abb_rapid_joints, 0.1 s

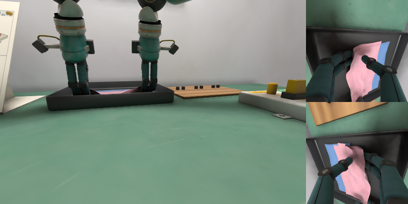R joints 129 57 -93 96 -97 70 71, 628 -114 42, 37 -1 -93, -93 3 -37, 20, tips 0 -19 145, 12 18 146, -12 17 146. L joints 117 50 -75 94 -107 83 71, 623 69 38, 38 1 -93, 93 -1 38, 20, tips 0 20 145, 12 -18 146, -12 -18 146. Torso joints 332. Base. Head -14 14. Camera 179 -23 102, 94 -24 -25, -25 -97 0
T_ROB_R: MoveAbsJ [128.9,57.5,-93.5,95.5,-96.8,69.9,70.8], vmax, fine, tool0;
T_ROB_R: g_MoveTo 19.7;
T_ROB_R: Set_thumb [0.0,-19.1,145.4];
T_ROB_R: Set_index [11.5,18.0,146.2];
T_ROB_R: Set_middle [-11.5,17.5,146.2];
T_ROB_L: MoveAbsJ [116.9,49.8,-74.6,93.7,-107.4,82.9,70.8], vmax, fine, tool0;
T_ROB_L: g_MoveTo 20.1;
T_ROB_L: Set_thumb [0.0,19.5,144.9];
T_ROB_L: Set_index [11.5,-17.8,146.0];
T_ROB_L: Set_middle [-11.5,-17.6,146.1];
Set_torso [331.9];
Set_base [0.0,0.0,0.0];
Set_head [-14.2,14.4];

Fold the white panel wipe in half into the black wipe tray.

T_ROB_R: g_MoveTo 23.8;
T_ROB_R: Set_thumb [0.0,-21.1,145.8];
T_ROB_R: Set_index [11.5,19.1,146.8];
T_ROB_R: Set_middle [-11.5,20.7,146.7];
T_ROB_L: g_MoveTo 24.0;
T_ROB_L: Set_thumb [0.0,21.2,145.2];
T_ROB_L: Set_index [11.5,-20.8,146.6];
T_ROB_L: Set_middle [-11.5,-20.7,146.5];
Set_base [0.0,-0.2,0.0];
